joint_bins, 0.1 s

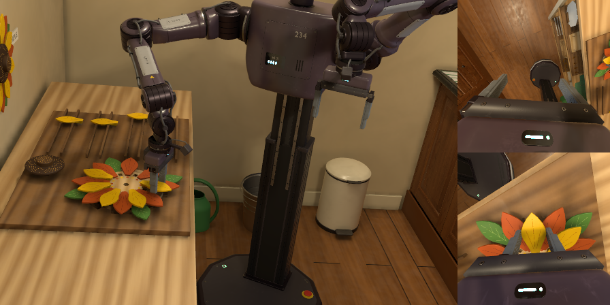R joints 77 52 -99 96 -72 -11 -140, 459 -255 74, 0 0 -100, 100 6 0, 50. L joints -26 144 43 106 -77 45 144, 454 236 422, 0 0 -100, 0 -100 0, 110. Torso joints 859. Base. Camera 1788 412 980, -84 -29 -46, -37 92 10

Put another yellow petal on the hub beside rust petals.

127 128 128 127 129 128 128 91 128 128 128 128 128 128 128 255 128 128 128 128
